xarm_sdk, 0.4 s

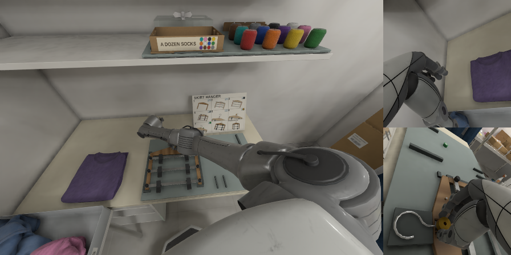R 646 -177 805, 0 0 -100, -77 -64 0, 19, tips 15 32 134, 27 67 136, 6 67 135, -11 46 60. L 495 450 1171, 0 0 -100, -100 0 0, 104, tips 9 10 133, 25 -112 135, 6 -113 135, -11 -113 131. Base. Head -29 46. Camera 126 -36 1536, 61 -34 -72, -48 -88 0
right.set_servo_cartesian([645.9, -177.3, 804.7, 179.7, -0.1, -50.6])
right.set_gripper_position(157)
right.move_thumb(15.4, 31.6, 134.1)
right.move_index(26.9, 66.9, 136.1)
right.move_middle(6.4, 67.1, 135.5)
right.move_ring(-11.0, 46.5, 60.0)
left.set_servo_cartesian([495.5, 450.2, 1171.2, 179.9, -0.1, -90.0])
left.set_gripper_position(850)
left.move_thumb(8.8, 9.9, 133.1)
left.move_index(24.9, -112.5, 134.8)
left.move_middle(6.5, -112.6, 135.3)
left.move_ring(-11.4, -113.3, 131.3)
base.move(0.0, 0.0, 0.0)
head.move(-28.6, 45.7)

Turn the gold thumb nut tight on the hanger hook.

right.set_servo_cartesian([646.0, -177.4, 804.7, 179.9, 0.0, -41.5])
right.set_gripper_position(185)
right.move_thumb(15.2, 29.5, 134.3)
right.move_index(26.9, 69.3, 136.2)
right.move_middle(6.4, 69.2, 135.6)
right.move_ring(-10.9, 45.6, 60.7)
left.set_servo_cartesian([495.8, 449.9, 1171.2, 179.9, -0.1, -90.0])
base.move(-0.1, 0.0, 0.0)
